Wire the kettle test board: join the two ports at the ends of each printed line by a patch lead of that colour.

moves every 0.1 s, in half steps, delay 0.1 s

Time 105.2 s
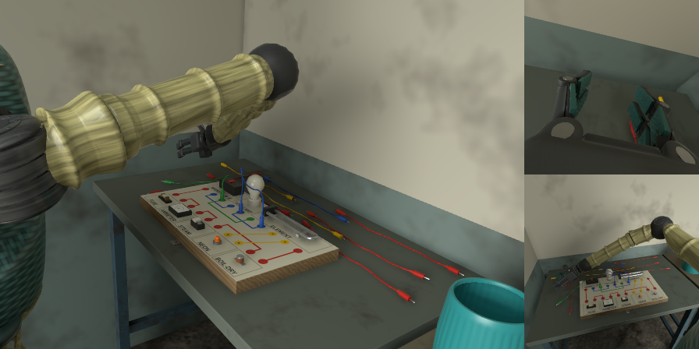C519 R443613631449546573583502556073e506527490

R444526459531436478496e469496528
R446524460532438482500e469506531
R450522462531442486497e469510531
R456520469526450490500e475518526
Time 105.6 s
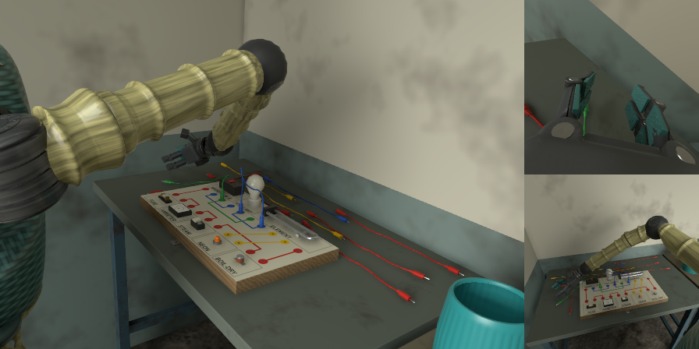C519 R432618623427543553547474584063e500526496

R469514477519462494500
R482508486511480498500
hold
hold
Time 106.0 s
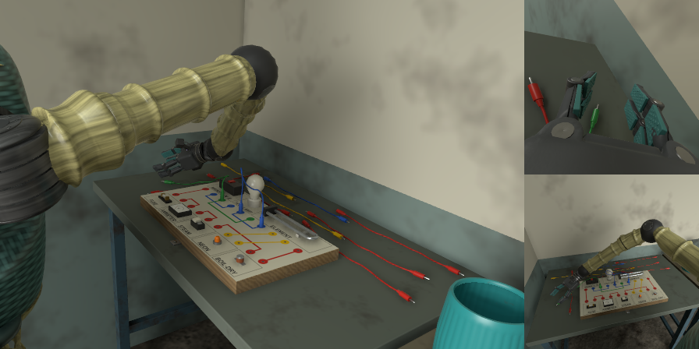C519 R425621617417540538521459589060e497529500

hold
hold
R505506503488496505492
R511514506478490512478e461510532
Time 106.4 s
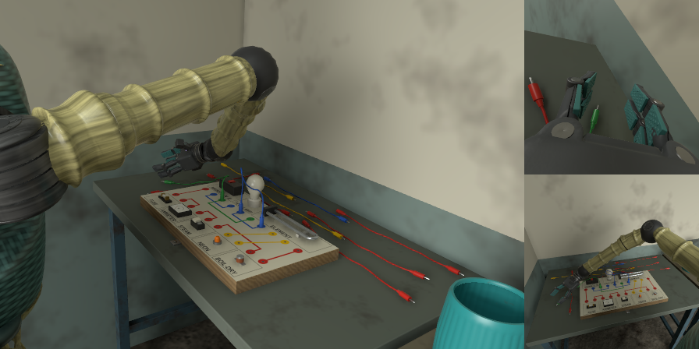C519 R425621617416540537521460589060e497530500

R516524509469486517500e438520550
R518530511462486521482e433542554
R521532511459486520500
R518534508464488516500
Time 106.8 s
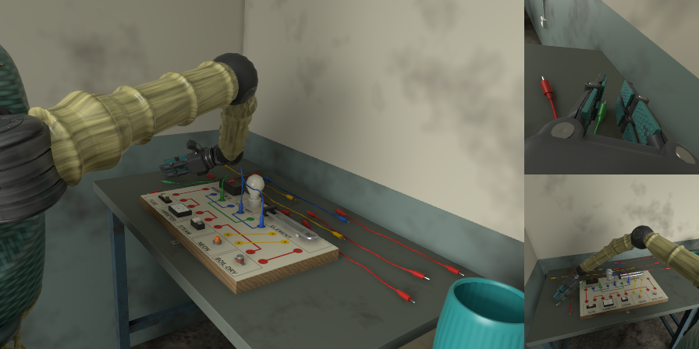C519 R429627619408535519515485598026e486535509

R511536506478492512500
R503532503491498505500
R500520500
hold
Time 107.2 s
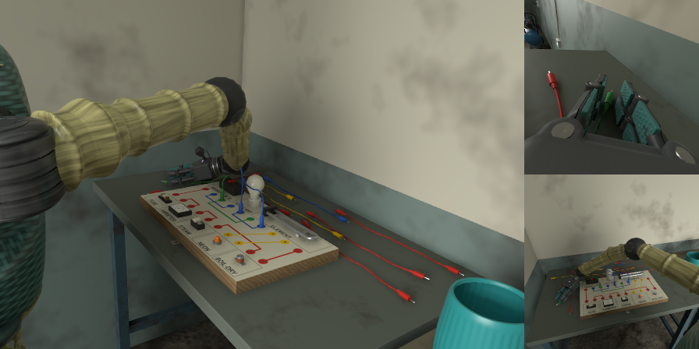C519 R431633620405531510511500599026e480549515

hold
R500506500
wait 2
R500506500499500499490
R500506500499500499490
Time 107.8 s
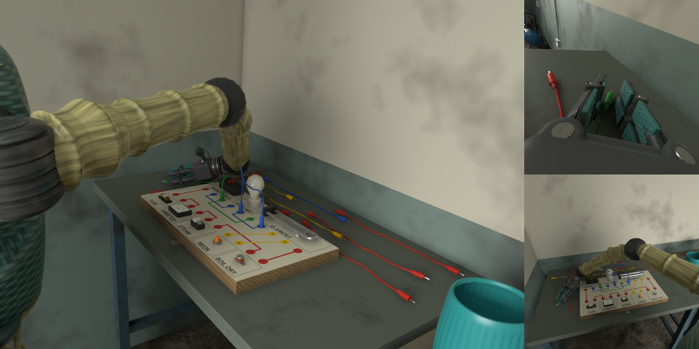C519 R431633620405530510511500599026e480549515

R499506499499500499477
hold
hold
R500506497
